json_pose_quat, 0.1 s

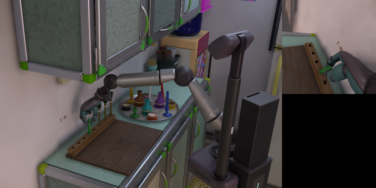R 520 494 113, 0 0 -100, 42 91 0, 7, tips 15 35 124, 24 56 126, 7 57 125, -10 40 59, -21 40 54. Base. Camera -867 1236 976, 72 -55 -41, -60 -80 3
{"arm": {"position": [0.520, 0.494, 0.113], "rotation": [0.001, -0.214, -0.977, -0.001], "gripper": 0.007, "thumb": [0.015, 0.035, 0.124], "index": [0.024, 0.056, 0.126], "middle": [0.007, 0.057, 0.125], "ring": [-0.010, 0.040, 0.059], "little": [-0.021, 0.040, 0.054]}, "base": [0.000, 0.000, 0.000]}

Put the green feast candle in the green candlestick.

{"arm": {"position": [0.520, 0.494, 0.115], "gripper": 0.000, "thumb": [0.016, 0.046, 0.121], "index": [0.023, 0.050, 0.124], "middle": [0.006, 0.052, 0.123], "ring": [-0.010, 0.041, 0.057], "little": [-0.021, 0.040, 0.052]}}
